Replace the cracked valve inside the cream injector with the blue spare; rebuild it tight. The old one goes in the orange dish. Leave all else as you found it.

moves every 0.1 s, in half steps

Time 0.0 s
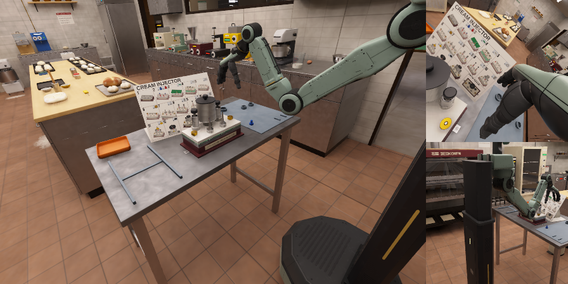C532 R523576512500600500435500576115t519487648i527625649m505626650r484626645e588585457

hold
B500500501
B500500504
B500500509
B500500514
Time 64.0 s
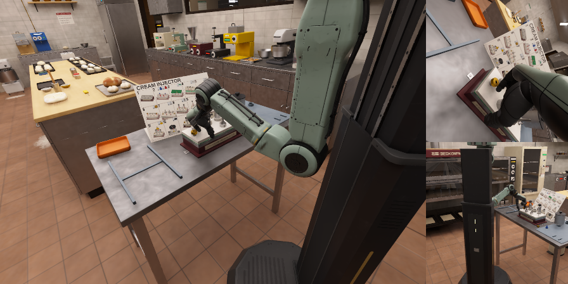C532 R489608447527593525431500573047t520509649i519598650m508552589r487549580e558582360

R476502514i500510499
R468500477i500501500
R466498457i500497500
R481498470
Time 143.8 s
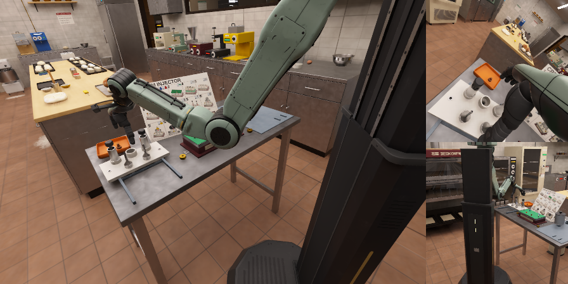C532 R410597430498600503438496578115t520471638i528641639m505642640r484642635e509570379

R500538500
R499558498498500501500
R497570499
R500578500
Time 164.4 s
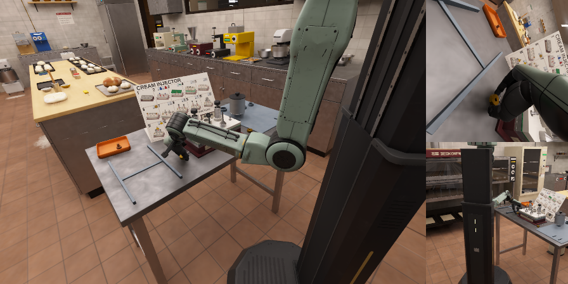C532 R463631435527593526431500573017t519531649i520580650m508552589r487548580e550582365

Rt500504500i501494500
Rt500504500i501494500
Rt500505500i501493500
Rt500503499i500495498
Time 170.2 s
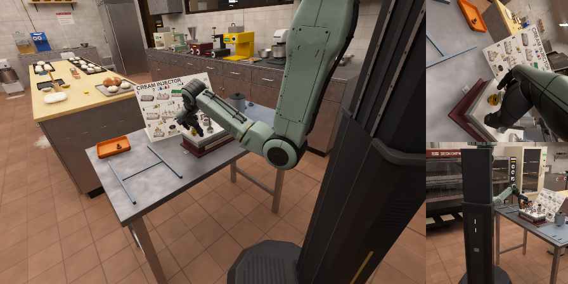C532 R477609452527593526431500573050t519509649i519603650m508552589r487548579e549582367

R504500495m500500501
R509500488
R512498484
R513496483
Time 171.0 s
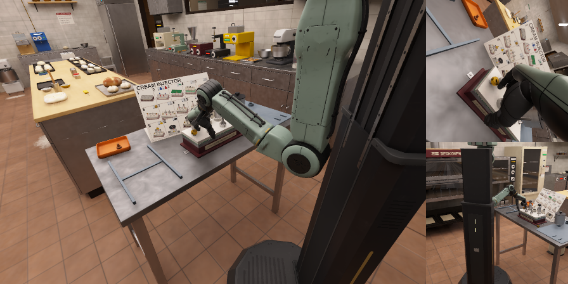C532 R492609445527593526431499573051t519509649i519604650m508552590r487549580e560582358

R509500472i501496500
R463500468i500499500
R440502474
R435502491i501503500
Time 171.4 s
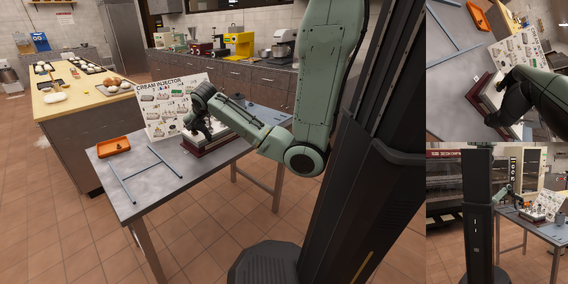C532 R485609439528592526432500573045t519509649i519593650m508552590r487549580e561582358

R446502505i501510500
R464502518i500515500
R498502529i499512500
R534500536i499502500
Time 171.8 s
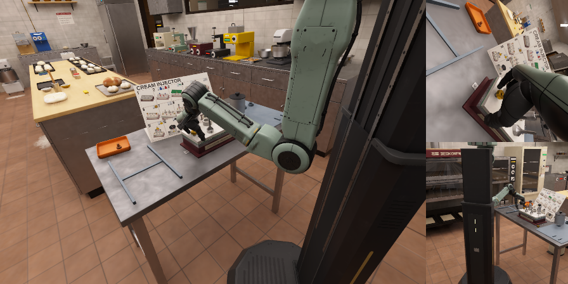C532 R480609443528593526431500573052t519509649i520607650m508552590r487549580e555582363

R555498529i500497500
R563498510
R553500493i500489501
R537502479i501489501
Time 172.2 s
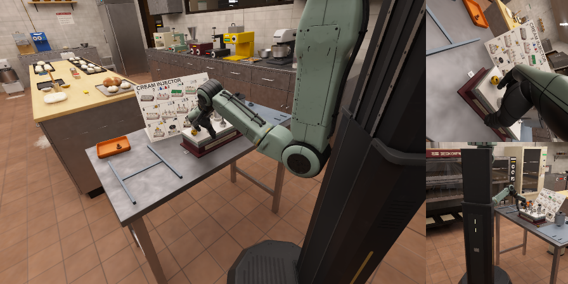C532 R492609445527593526431500573050t519509649i519603650m508552590r487549580e560582358

R504500475i500496500
R463500468i500501500
R441502473
R436502488
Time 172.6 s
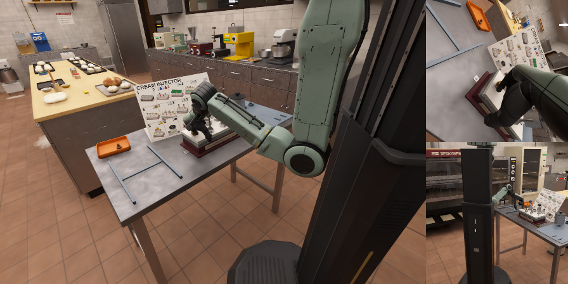C532 R485609439528592526432500573045t519509649i519593650m508552590r487549580e561582358

R446502505i501510500
R464502518i500515500
R498500529i499513500
R534500536i499502500
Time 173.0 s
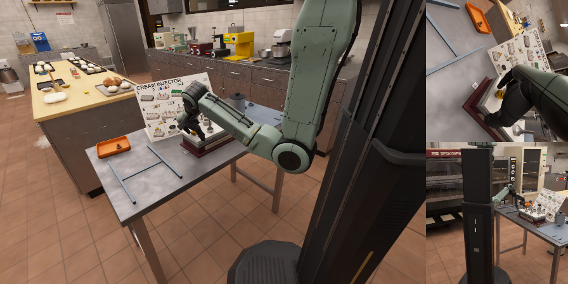C532 R480609443528593526431500573052t519509649i519608650m508552590r487549580e555582363

R555498529i500497500
R560500509i500493500
R553500493i500489501
R538502481i501489501
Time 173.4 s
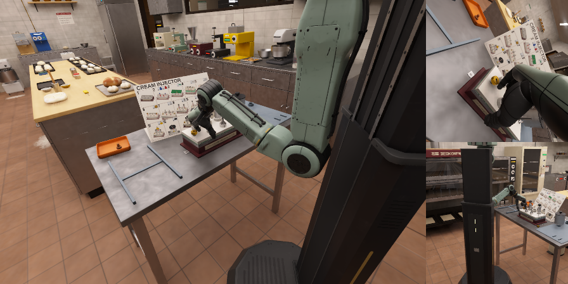C532 R492609445527593526431500573050t519509649i519603650m508552590r487549580e560582358

R506500474
R465500467i500501500
R440500472
R437502490
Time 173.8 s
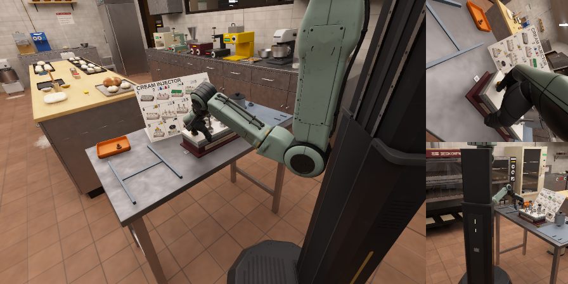C532 R485609439528592526432500573045t519509649i519593650m508552590r487549580e561582358

R447502507i500510500
R465502520i500514500
R498500529i499513499
R534500536i500503500
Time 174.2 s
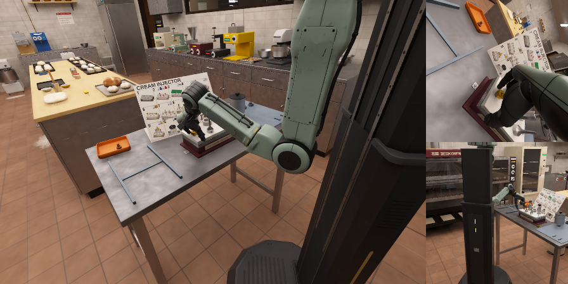C532 R480609443528593526431500573052t519509649i520607650m508552590r487549580e555582362

R541498527i500498500
R525500511i499493501
Ri499490500
Ri500489501
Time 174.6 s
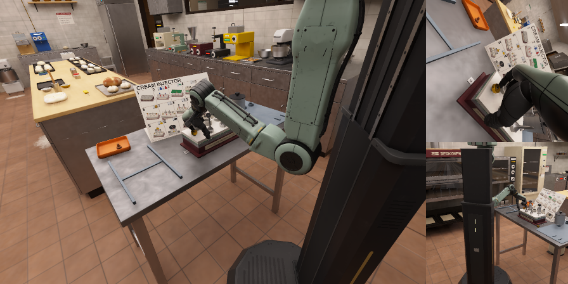C532 R485609446527593526431500573053t519509649i519610649m508552590r487549580e556582361

Ri501488500
R505498497i501488501
R524500493i501487500
R545500491i501486500
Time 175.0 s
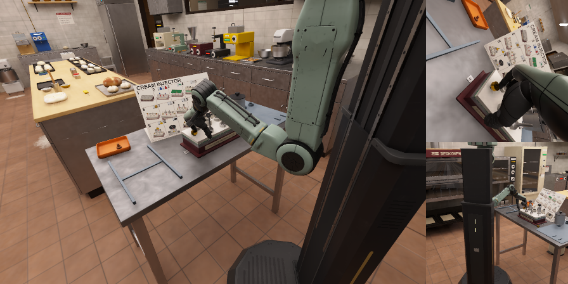C532 R488609447527593526432500573051t519509649i518606649m508552590r487549580e557582360

R547500485
R528500477i502492500
R491500473i500505501
R455502468i500508501
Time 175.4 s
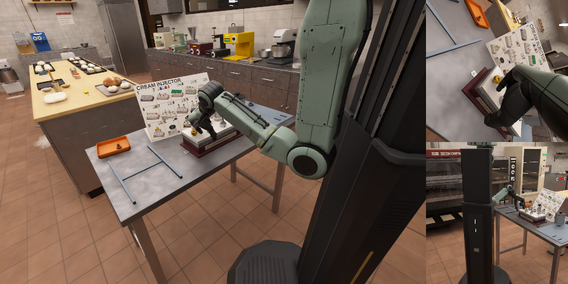C532 R490609441527593526431500573047t519509649i520598650m508552590r487549580e562581356

R437502478
R439502493i500507500
R452500509i500512500
R473500522i499514499
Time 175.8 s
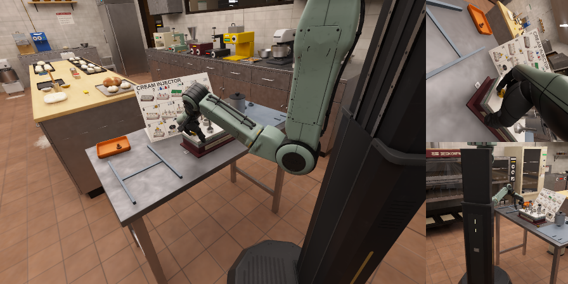C532 R479609440528592526431500573049t519509649i520602650m508552590r487549580e556582362

R510500534i499510499
R543498535i500500499
R558498522i500497500
R562500504i499492501
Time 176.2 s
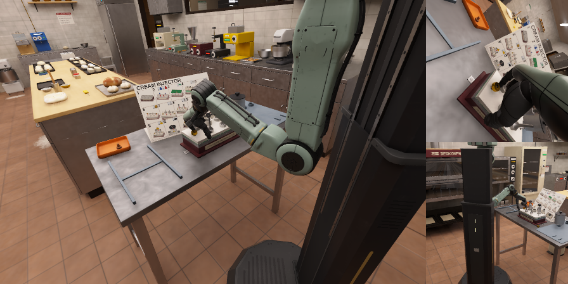C532 R487609446527593526431500573054t519509649i519612649m508552590r487549580e557582361

R549500489i500488501
R529502479i501489501
R493502472i500498500
R455502466i500502500
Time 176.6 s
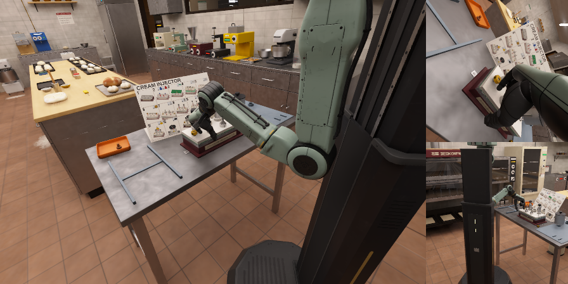C532 R490609441527593526431500573049t519509649i519600650m508552590r487549580e563581356

R437500478
R437500494i501506500
R450500510i501511500
R473502522i500514500
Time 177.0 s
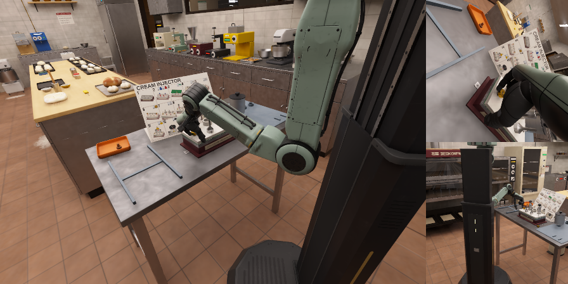C532 R479609440528592526431500573049t519509649i520602650m508552590r487549580e556582361

R509502532
R543500535i499500500
R558498522i500497500
R562500504i499492501
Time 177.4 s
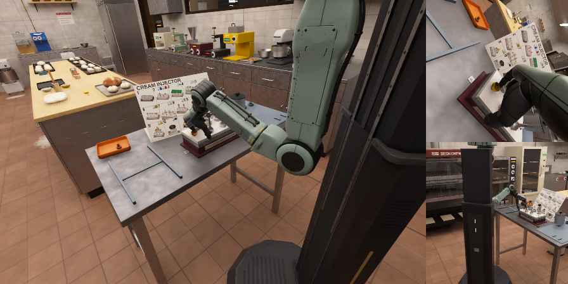C532 R487609446527593526431500572054t519509649i519612649m508552590r487549580e557582360

R550500488i500489501
R531500478i501489501
R491500473i500498500
R454502467i500501500
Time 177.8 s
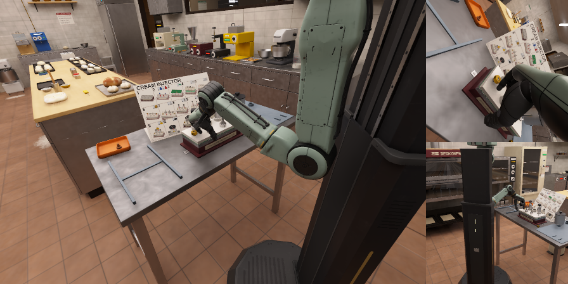C532 R490609441527593526431500573049t519509649i519600650m508552590r487549580e563581356

R437502478i500503500
R437502494i501506500
R452500509i501512500
R473502522i500515500
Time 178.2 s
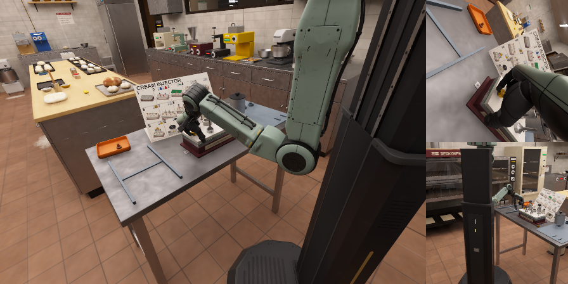C532 R479609440528592526431500573049t519509649i520602650m508552590r487549580e556582361

R509502532
R543498535i499500500
R558498522i499497500
R562500504i499492500
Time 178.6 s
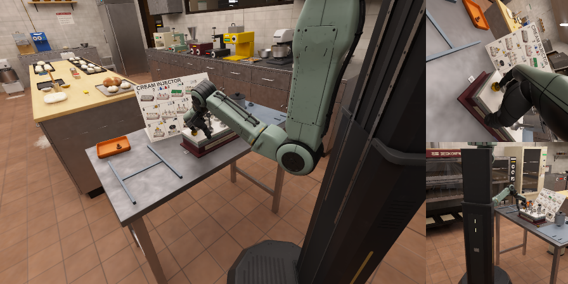C532 R487609446527593526431500572054t519509649i518612649m508552590r487549580e557582360

R549500489i500489501
R529502479i501490501
R493500472i500498500
R455502466i500501500
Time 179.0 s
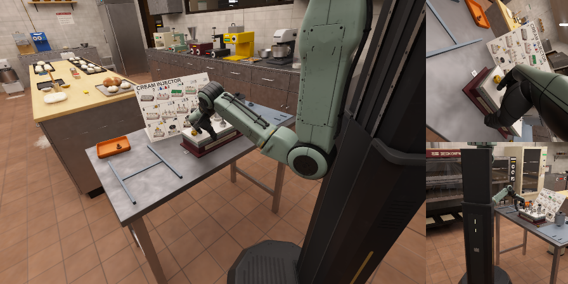C532 R490610441527593526431500573049t519509649i519601650m508552590r487549580e563581356

R437500478i500503500
R437502494
R450502510i501511500
R473502522i500514500
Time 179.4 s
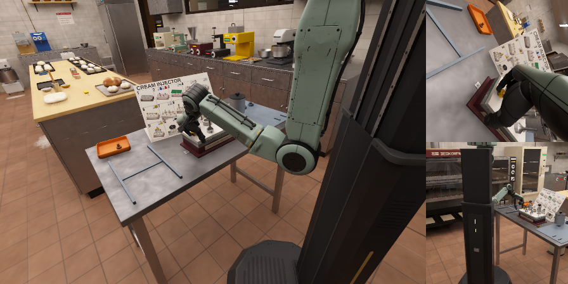C532 R479610440528592526431500573049t519509649i520602650m508552590r487549580e556582361

R511500533i500510499
R541498536i500501500
R538498522i500497500
R518500508i499492501
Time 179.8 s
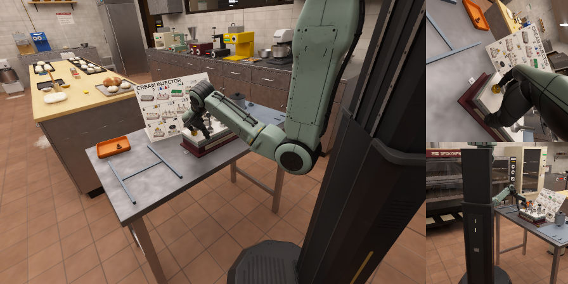C532 R484610446527593526431500572054t519509649i520612649m508552590r487549580e556582361

Ri499489501
Ri499488501
Ri500488500
R504500495i501488500
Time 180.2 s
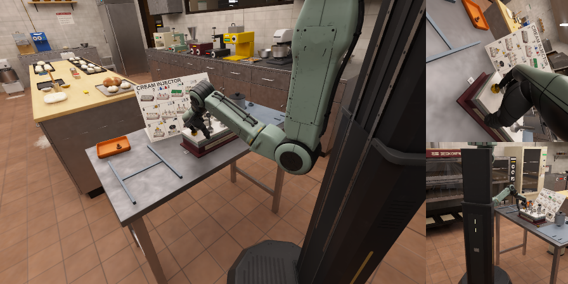C532 R485610447527593526431500573052t519509649i518607650m508552590r487549580e556582361

R506500494i501488500
R521500493
R542500490i502488500
R546502483
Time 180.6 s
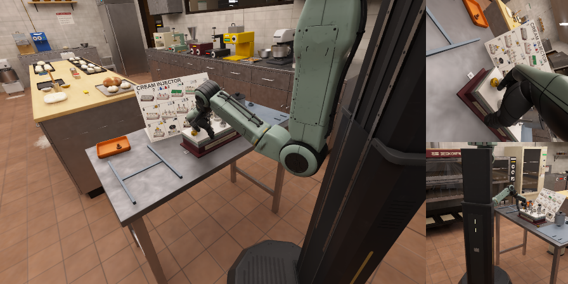C532 R491610446527593526432500573047t519509649i519597650m508552590r487549580e559582359

R530502476i502493500
R491500473i500505501
R455502468i499508501
R437500478
